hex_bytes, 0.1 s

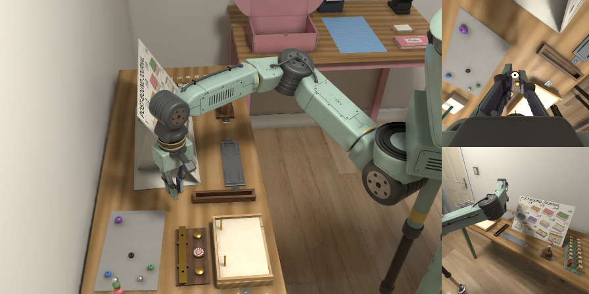R -117 841 831, -1 100 0, 81 1 58, 12. Base. Camera 1760, 0 65 76, 100 0 0

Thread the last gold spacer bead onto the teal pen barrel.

8A39347C6800800800EB7800800800
